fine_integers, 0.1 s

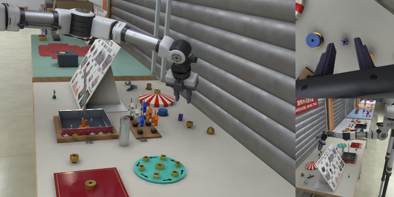R 968 -6 96, 30 37 -88, 77 -63 0, 35. Base. Camera 443 -1183 509, 29 90 -31, 96 -29 7
96796,-636,9591,-25818,-12229,-6472,3474,0,0,0

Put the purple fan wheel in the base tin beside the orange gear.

96796,-680,8489,-25817,-12229,-6471,3474,-10,3,2
